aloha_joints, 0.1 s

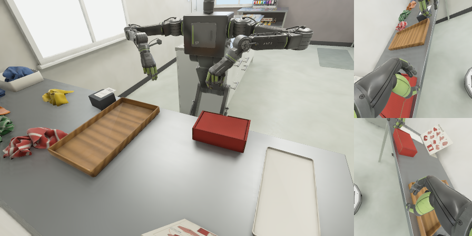R joints 80 68 -80 122 84 -57 6, 419 -198 1023, -1 -1 -100, 65 76 -1, 31, tips 15 24 125, 23 70 125, 6 70 126, -10 40 66, -22 39 59. L joints 84 68 -83 123 86 -55 5, 415 184 1033, 0 0 -100, -64 77 0, 31, tips 15 -24 124, 24 -70 126, 6 -70 125, -10 -40 66, -21 -39 60. Torso joints 469. Base. Camera 1222 404 1450, -69 -40 -60, -46 89 -6
[1.465, 1.194, -1.448, 2.153, 1.498, -0.962, 0.094, 0.33, 0.015, -0.024, 0.124, 0.024, -0.070, 0.126, 0.006, -0.070, 0.125, -0.010, -0.040, 0.066, -0.021, -0.039, 0.060, 1.399, 1.184, -1.393, 2.138, 1.460, -0.995, 0.105, 0.32, 0.015, 0.024, 0.125, 0.023, 0.070, 0.125, 0.006, 0.070, 0.126, -0.010, 0.040, 0.066, -0.022, 0.039, 0.059, 0.469, 0.000, 0.000, 0.000]

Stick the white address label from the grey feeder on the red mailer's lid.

[1.461, 1.202, -1.448, 2.147, 1.508, -0.956, 0.078, 0.33, 0.015, -0.023, 0.124, 0.023, -0.070, 0.126, 0.006, -0.070, 0.125, -0.010, -0.040, 0.066, -0.021, -0.039, 0.060, 1.402, 1.172, -1.394, 2.137, 1.453, -1.003, 0.117, 0.33, 0.015, 0.024, 0.124, 0.023, 0.070, 0.125, 0.006, 0.069, 0.126, -0.010, 0.040, 0.066, -0.022, 0.039, 0.060, 0.469, -0.009, -0.021, -0.005]
